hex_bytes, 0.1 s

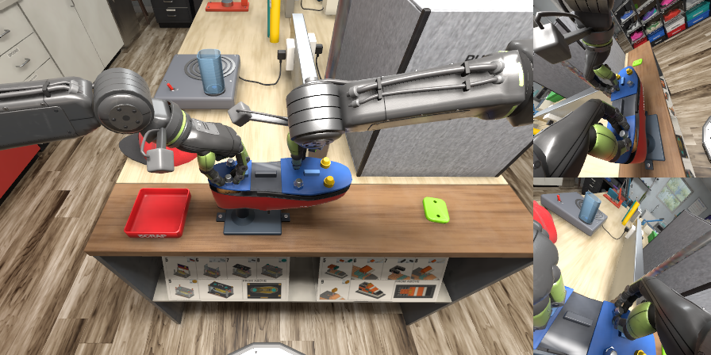R 64 387 374, 1 100 3, 17 -3 98, 12, tips 16 33 124, 24 62 125, 6 59 125, -10 40 64, -21 40 57. L -75 387 322, 4 100 0, -91 3 -42, 12, tips 15 -34 124, 24 -61 125, 6 -62 125, -10 -40 63, -21 -39 57. Base. Head 0 50. Camera 1393, 0 77 64, 100 0 0

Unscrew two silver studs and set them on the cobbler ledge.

7F7801802804826634FFF8008008008027F38008008008008007FF7EF80180E7F17FC7F78048047EB61FFFF800800800800800800800800800800800800800800800800800800800800
